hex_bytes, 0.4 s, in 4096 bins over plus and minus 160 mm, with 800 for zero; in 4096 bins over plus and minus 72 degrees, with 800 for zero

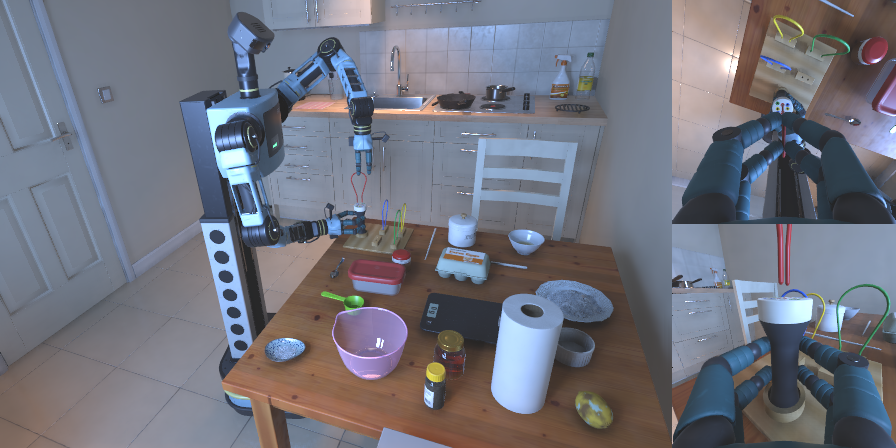R 45 718 1432, 96 0 27, 27 0 -96, 21, tips 19 -18 129, 19 19 130, -19 19 130, -19 -18 130. L 65 521 1431, -1 100 -2, -2 -2 -100, 0, tips 19 4 131, 19 -9 130, -19 -8 131, -19 8 131. Base. Camera 788, -3 45 89, 100 7 0

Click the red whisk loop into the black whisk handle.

800800800800800800F0D8008008008008008008008008008008008008027FB81C800800800FFF800800800800800800800800800800800800800800800
